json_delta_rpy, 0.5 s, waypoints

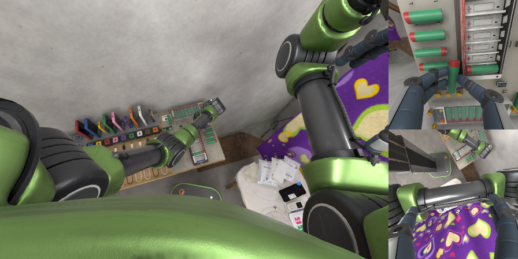R 272 -208 1622, 0 0 -100, 100 0 0, 126, tips 0 -75 146, 12 74 147, -12 74 147. L 525 44 904, 5 1 -100, -27 96 -1, 13, tips 0 14 145, 12 -15 146, -12 -16 146. Base. Head 10 66. Camera 95 9 1814, 40 7 -91, 17 -99 0

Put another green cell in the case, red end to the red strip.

{"right": {"position": {"x": -1.3, "y": 1.1, "z": 0.3}, "rotation": {"roll": -0.1, "pitch": 0.0, "yaw": 0.0}}, "left": {"position": {"x": -37.0, "y": 29.3, "z": 10.9}, "rotation": {"roll": -13.9, "pitch": -5.0, "yaw": 71.0}, "grip": 0.00, "thumb": {"thumb_x": 0.0, "thumb_y": -7.7, "thumb_z": -2.8}, "index": {"index_x": 0.0, "index_y": 6.8, "index_z": -2.9}, "middle": {"middle_x": 0.0, "middle_y": 5.9, "middle_z": -1.9}}, "base": {"forward": 0.2, "left": 0.0, "turn_left": 0.0}, "head": {"pan": -0.1, "tilt": -0.1}}
